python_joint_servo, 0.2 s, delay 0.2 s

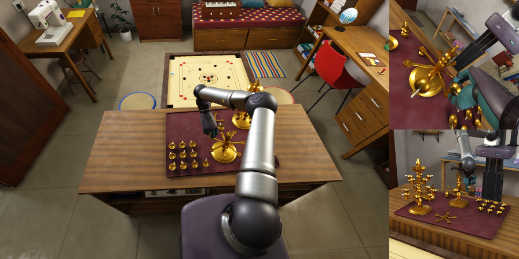R joints 20 84 54 60 127 -102 16, 535 3 928, -7 -1 -100, -96 -25 7, 12, tips 15 34 123, 23 61 125, 7 61 125, -10 43 56, -22 42 51. Torso joints 837. Base. Head -6 54. Camera 16 146 1713, 58 -6 -82, -10 -100 0
arm.servo_j([0.342, 1.473, 0.943, 1.041, 2.217, -1.784, 0.273])
arm.gripper.move(0.012)
arm.move_thumb(0.015, 0.034, 0.123)
arm.move_index(0.023, 0.061, 0.125)
arm.move_middle(0.007, 0.061, 0.125)
arm.move_ring(-0.010, 0.043, 0.056)
arm.move_little(-0.022, 0.042, 0.051)
torso.move(0.837)
base.move(0.000, 0.000, 0.000)
head.move(-0.099, 0.951)

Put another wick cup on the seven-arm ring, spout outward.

arm.servo_j([0.340, 1.487, 0.939, 1.033, 2.214, -1.774, 0.273])
arm.gripper.move(0.000)
arm.move_thumb(0.016, 0.041, 0.121)
arm.move_index(0.022, 0.056, 0.123)
arm.move_middle(0.007, 0.059, 0.124)
arm.move_ring(-0.011, 0.042, 0.056)
base.move(0.000, 0.000, -0.001)
head.move(-0.099, 0.950)
